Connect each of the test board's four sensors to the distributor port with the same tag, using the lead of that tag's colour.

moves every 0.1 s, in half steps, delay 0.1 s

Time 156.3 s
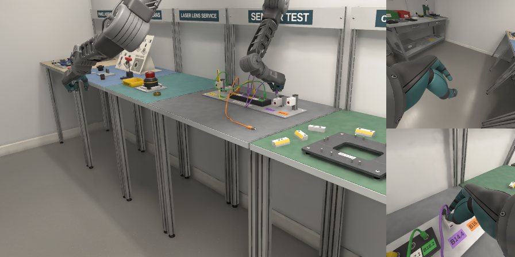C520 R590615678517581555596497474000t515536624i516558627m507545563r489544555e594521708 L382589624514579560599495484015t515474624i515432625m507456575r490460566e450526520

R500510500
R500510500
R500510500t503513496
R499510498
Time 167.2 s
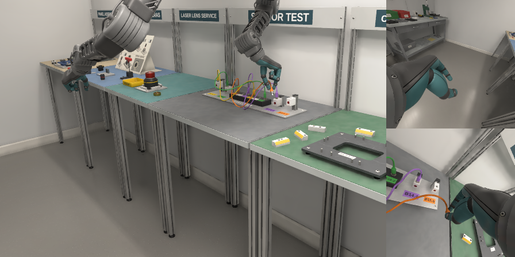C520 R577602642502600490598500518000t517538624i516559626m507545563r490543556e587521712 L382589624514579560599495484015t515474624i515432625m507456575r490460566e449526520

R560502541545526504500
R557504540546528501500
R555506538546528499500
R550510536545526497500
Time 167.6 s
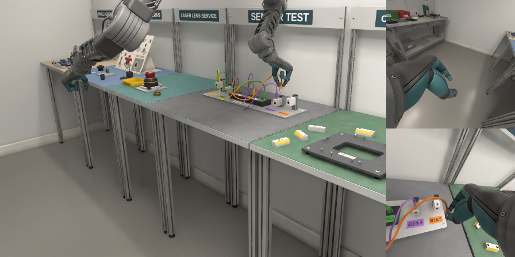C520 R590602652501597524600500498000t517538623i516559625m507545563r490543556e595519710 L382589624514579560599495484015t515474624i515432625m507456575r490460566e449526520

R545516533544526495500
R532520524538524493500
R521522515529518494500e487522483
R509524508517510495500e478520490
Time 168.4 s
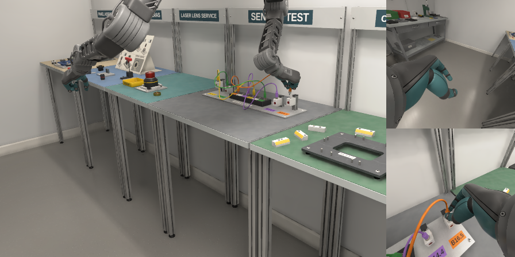C520 R601610661515580558597500475000t517538623i516559625m507545563r490543556e594525705 L382589624513579560599495484015t515474624i515432625m507456575r490460566e450526520

Rt500511496
hold
hold
hold
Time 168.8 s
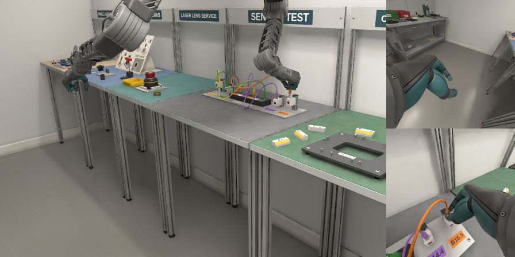C520 R601610661515580557597500475000t517538623i516559625m507545563r490543556e594524705 L382589624514579560599495484015t515474624i515432625m507456575r490460566e450526520

hold
R500502500499500498500
R500506500499500490500
R498510501497500484500
R498510501498500486500
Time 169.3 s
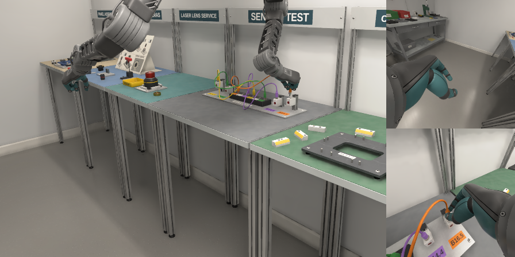C520 R601610661517580557597497475000t516538623i516559625m507545563r490543556e593525705 L382589624514579560599495484015t515474624i515432625m507456575r490460566e450526520

R501508502
R502508499
R500510500
R498510501
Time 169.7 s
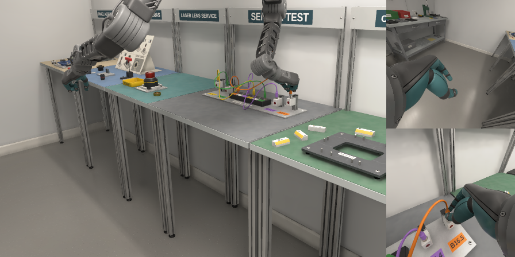C520 R601612661522579557596491475000t516538623i516559625m507545563r490543556e591527703 L382589624514579560599495484015t515474624i515432625m507456575r490460566e450526520

R498510501
Rt500513495i502488496
Rt500515494i503485495
Rt500518492i503482493
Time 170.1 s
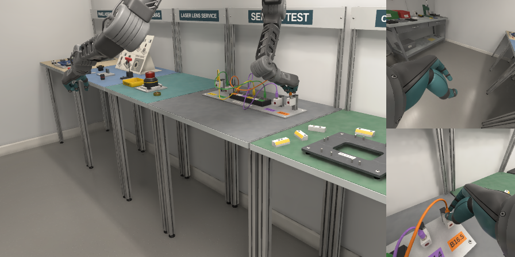C520 R601614661522579557596491475000t517539623i516559625m507545563r490543556e591528703 L382589624514579560599495484015t515474624i515432625m507456575r490460566e450526520

Rt500520491i503479491
Rt501523489i504475489
R499504502t501524488i505474488
R497506503
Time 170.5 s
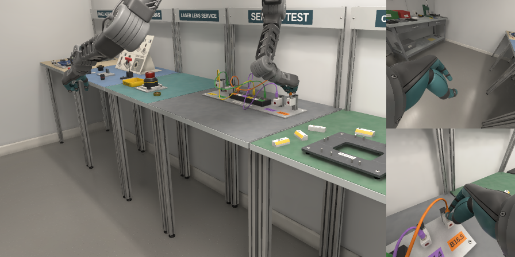C520 R601614661522579556596491475000t517540623i516559625m507545563r490543556e591528703 L382589624514579560599495484015t515474624i515432625m507456575r490460566e450526520

R497508503
R497508503
hold
hold
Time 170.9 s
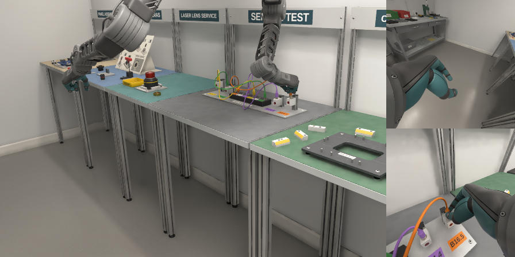C520 R601614661523579557596490475000t517541622i516559625m507545563r490543556e591528702 L382589624514579560599495484015t515474624i515432625m507456575r490460566e450526520

R497508503t500514494i503483494
Rt500502499i500497499
Rt500498500i500502500
Rt499496500i499503500
R504496505501500510500t499492501i500506500m500500502r500499502
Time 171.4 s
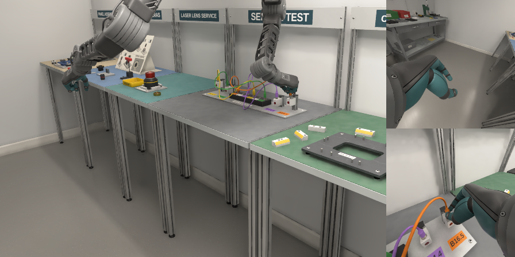C520 R601615661523579556596491475000t517540622i515561626m507545563r490543556e590528702 L382589624514579560599495484015t515474624i515432625m507456575r490460566e450526520

R508488506499500519500t499490502i500506500r500499505
Rm500499507r500499505
R502496499500500506500t499495501i500501500m499500506r500499505
Ri500499500m499500506r500499505
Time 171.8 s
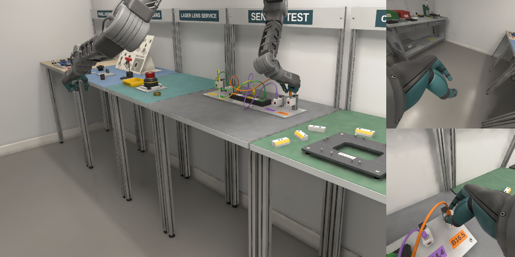C520 R602614663516581556597499475011t516530624i515567626m507544566r490542560e593525705 L382589624514579560599495484015t515474624i515432625m507456575r490460566e449526520

R500498500500500500500m500501503r500498504
Rm500500502r500499503
Rm500500502
R502502499t500505500i500495500m500499503
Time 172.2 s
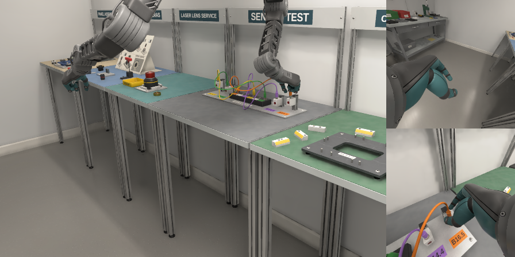C520 R601613662515581556597500475013t515528624i515567626m506544572r490540565e593525705 L382589624514579560599495484015t515474624i515432625m507456575r490460566e450526520

R502504501
R505504503499500498500i500494500m500500501
Rt499504500i500494500
Rt500504500i501494500
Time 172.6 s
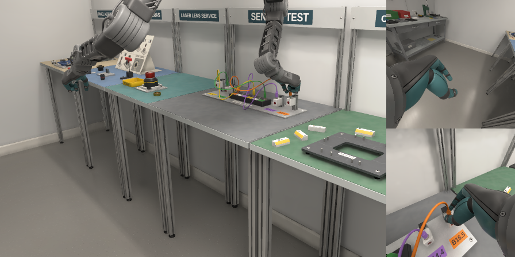C520 R602614663515581556597499475005t515532624i516562626m506543574r490540566e594525705 L382589624514579560599495484015t515474624i515432625m507456575r490460566e450526520

Rt500502500i501494500
Rt500504499i501495498
Rt501510496i502489495m500500497r500500498
Rt502517494i503484493r500500497
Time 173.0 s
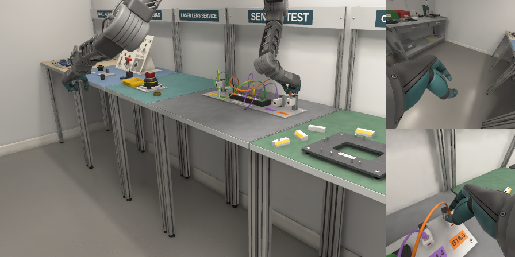C520 R602614663516581556597499475002t515533625i516558626m506544574r490540566e594525705 L382589624514579560599495484015t515474624i515432625m507456575r490460566e450526520

Rt502517494m500500497r500500497
Ri502484494m500500497r500500497
Rt501511496i500489496m500500497r500500497
Rt501506498i500494498m500500497r500500497
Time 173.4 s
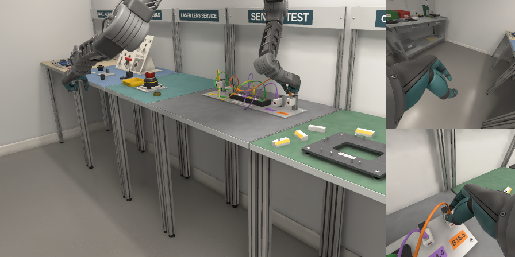C520 R602614663516581556597499475000t515535624i517557625m506544570r490541562e594525705 L382589624514579560599495484015t515474624i515432625m507456575r490460566e450526520

Rm500500497r500500497
Rt502507498m500500497r500501497
R501502498m500500497
hold
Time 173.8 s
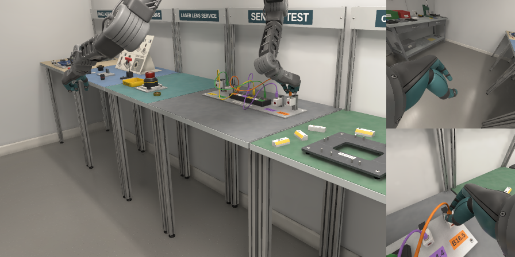C520 R602614663516581556597499475002t515534624i516557625m506544566r490541558e594525705 L382589624514579560599495484015t515474624i515432625m507456575r490460566e450526520

R499502498m500501498r500501499
R498504501
hold
R498504501t500509497i501492497
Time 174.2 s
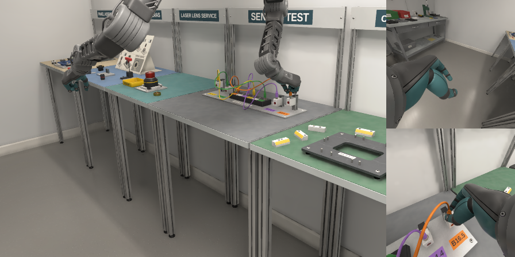C520 R602614662516581556597499475002t516534624i516557625m507545564r490542557e593525704 L382589624514579560599495484015t515474624i515432625m507456575r490460566e450526520

Rt500511497i501490497m500500499r500501499
Rt501512496i502488496
Rt500514496i502487495
Rt501519493i503482492
R496508501t503529487i506472486r500500501
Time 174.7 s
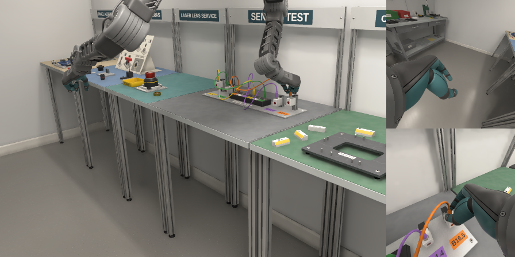C520 R602615662516581556597499475001t516535624i516556625m507545563r490543556e593525704 L382589624514579560599495484015t515474624i515432625m507456575r490460566e450526520

R496512499t503532484i506470483
R494514500i506470483
R494516500t503531485i506469483r500500499
R494514502
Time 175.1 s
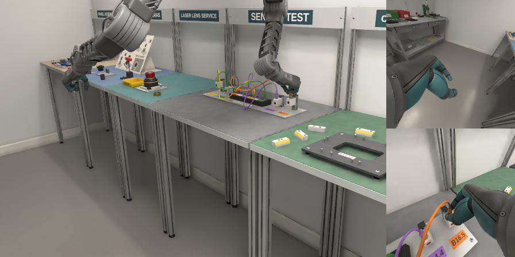C520 R602616662516581556597498475000t516537623i517556625m507545563r490543557e593526704 L382589624514579560599495484015t515474624i515432625m507456575r490460566e450526520

R494514500
R494514500
hold
hold
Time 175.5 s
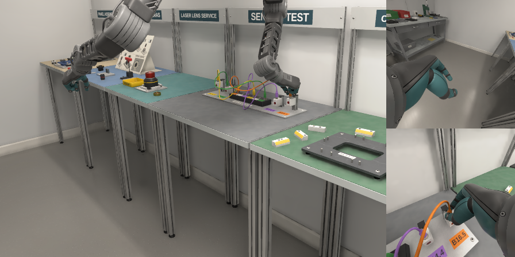C520 R602616663517581557597498475000t517537623i517556625m507545563r490543556e592526703 L382589624514579560599495484015t515474624i515432625m507456575r490460566e450526520

R496506499
R498500499
R498498499
R498496499
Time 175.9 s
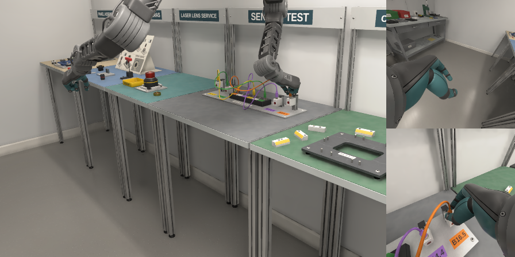C520 R602616663516581556597498475000t517537623i517556625m507545563r490543556e593526704 L382589624514579560599495484015t515474624i515432625m507456575r490460566e450526520

hold
hold
R500498500
Rt504526488i505472485m500500499
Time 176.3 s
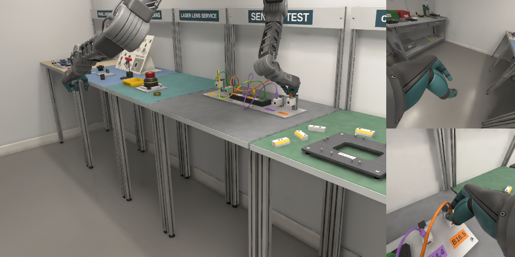C520 R602616663516581556597499475000t516537623i517556625m507545563r490543556e593526704 L382589624514579560599495484015t515474624i515432625m507456575r490460566e449526520

R500496500t503519493i503479491m500501498r499501499
R500494500t502512496i502485494
hold
Rt503514495i502486494m500499501r500499500
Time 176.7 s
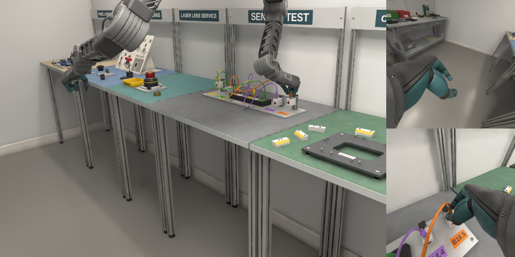C520 R602616663516581556597499474000t515536623i516556625m507546561r489544555e593525704 L382589624514579560599495484015t515474624i515432625m507456575r490460566e450526520

hold
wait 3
R501496498
R501494498t505514495r500500501
hold
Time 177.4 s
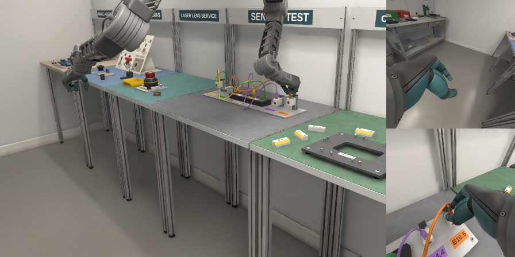C520 R602615663516581556597499475000t515536623i517555625m507545562r489543555e593525704 L382589624514579560599495484015t515474624i515432625m507456575r490460566e450526520

R499496498
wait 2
R499496498
R499494498
Rt504516494i502485494
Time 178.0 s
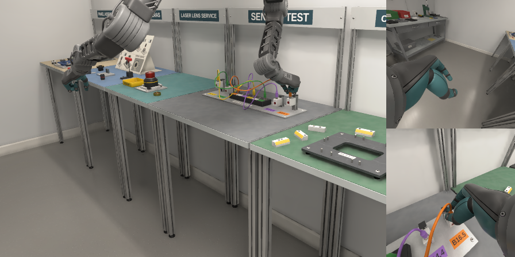C520 R602615663516581556597499475000t516537623i518555625m507545562r489543556e593525704 L382589624514579560599495484015t515474624i515432625m507456575r490460566e450526520

Rt504519493i502482492
R501498496t502520491i502480490
Rt499520491i503478489
Rt499521490i503477488
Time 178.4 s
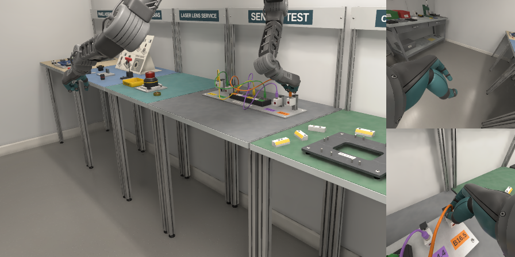C520 R602614664516581557597499475000t520542622i518551624m507545562r489543556e594525705 L382589624514579560599495484015t515474624i515432625m507456575r490460566e450526520

R498504492t498513494i502486493m500500502r501499502
R495508491t497497500i500503499m500499504r501499505
Rt496486502i498515501m500499510r500498509
R496502493t496485502i498517502m500499506r500498507
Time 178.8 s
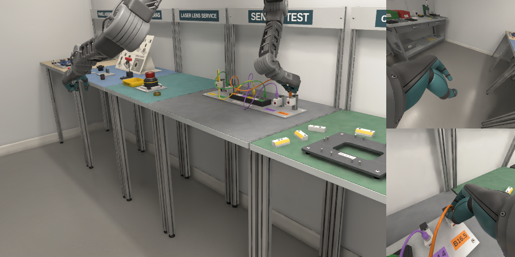C520 R602615664516581557597499475000t519541622i517552623m507545564r490542558e593525705 L382589624514579560599495484015t515474624i515432625m507456575r490460566e450526520

R498492494t496486502i498516502r500499505
R500484500t498494501i499505501m500500502
R497480488t499499500
R487472470t500501500i500498500
